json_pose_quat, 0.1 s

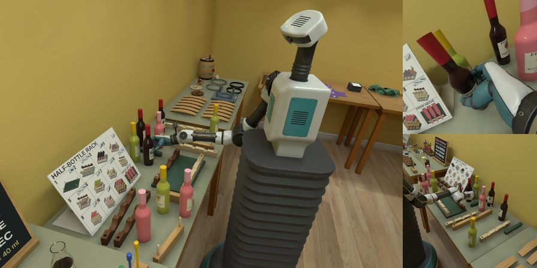R 630 -242 98, 61 66 -43, 73 -68 0, 51, tips 15 14 124, 21 80 125, 4 81 125, -13 80 122, -28 77 109. Base. Camera 312 981 902, 2 -88 -48, -100 -7 7
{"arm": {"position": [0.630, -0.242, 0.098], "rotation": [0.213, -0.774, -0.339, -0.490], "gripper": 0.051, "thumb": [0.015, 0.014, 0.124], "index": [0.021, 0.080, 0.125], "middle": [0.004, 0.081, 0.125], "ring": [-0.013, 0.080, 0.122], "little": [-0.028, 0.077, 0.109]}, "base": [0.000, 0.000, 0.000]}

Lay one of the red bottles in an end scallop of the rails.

{"arm": {"position": [0.630, -0.243, 0.098], "rotation": [0.214, -0.774, -0.339, -0.491], "gripper": 0.036, "thumb": [0.018, 0.049, 0.115], "index": [0.020, 0.061, 0.122], "middle": [0.004, 0.069, 0.123], "ring": [-0.012, 0.074, 0.121], "little": [-0.028, 0.076, 0.109]}}
